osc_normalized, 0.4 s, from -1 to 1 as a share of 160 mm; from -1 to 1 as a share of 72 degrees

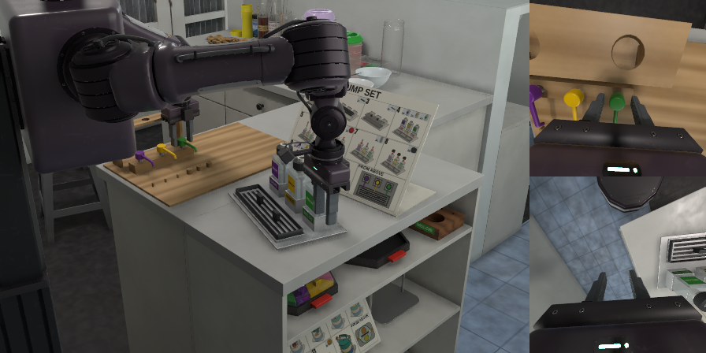R 491 -155 160, 0 0 -100, 4 100 0, 40. L 431 599 62, -1 3 -100, 96 29 0, 48. Base. Camera -101 -1121 783, 39 82 -43, 90 -43 -1

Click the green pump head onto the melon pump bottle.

[0.000, 0.000, 0.000, 0.000, 0.000, 0.000, 0.27, 0.000, -0.005, -0.006, -0.002, 0.001, 0.002, 0.90, 0.000, 0.000, 0.000]
